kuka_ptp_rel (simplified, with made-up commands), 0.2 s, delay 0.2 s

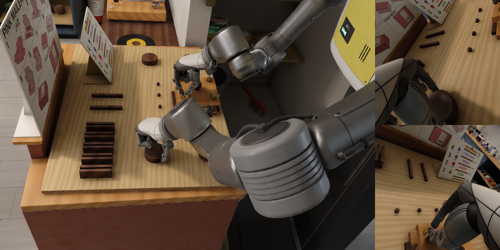R joints 17 16 -47 121 -15 -114 77, 497 -134 95, 0 0 -100, 84 -54 0, 0, tips 17 41 133, 20 59 134, 7 47 73, -11 45 65. L joints 69 44 -110 105 14 -34 84, 579 62 31, 0 0 -100, -76 65 0, 37, tips 12 -11 134, 17 -79 135, 7 -49 67, -11 -46 60. Torso joints 822. Base. Camera 580 687 735, -10 -72 -69, -99 3 11

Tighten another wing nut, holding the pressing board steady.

R: PTP_REL {A1 -0.27, A2 4.20, A3 -0.19, A4 2.66, A5 4.86, A6 6.36, A7 -5.98}
R: GRIP(10.4)
R: SET_thumb({thumb_x -0.3, thumb_y -5.1, thumb_z 0.8})
R: SET_index({index_x -1.0, index_y 4.5, index_z 0.9})
R: SET_middle({middle_x 0.0, middle_y 0.1, middle_z 1.9})
R: SET_ring({ring_x 0.0, ring_y -0.1, ring_z 1.5})
L: GRIP(21.8)
L: SET_index({index_x 0.0, index_y 1.4, index_z 0.0})
